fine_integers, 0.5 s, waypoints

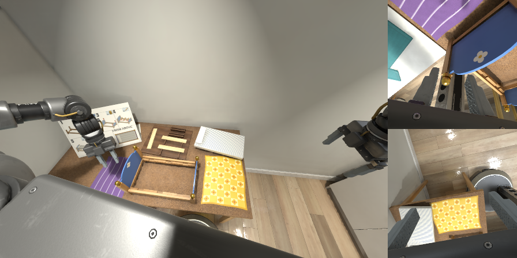R 449 -397 423, 0 0 -100, -98 -18 0, 110. L 287 478 232, -32 -28 -91, 65 -76 0, 42. Base. Camera 124 20 818, 62 17 -77, 26 -97 0
44918,-39696,42297,-24122,20116,36,11000,28653,47838,23241,27425,10200,-6099,4188,0,0,0

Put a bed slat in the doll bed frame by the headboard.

44959,-39680,42280,-24125,20117,41,11000,28705,47790,23150,27438,10210,-6087,4188,0,0,-339
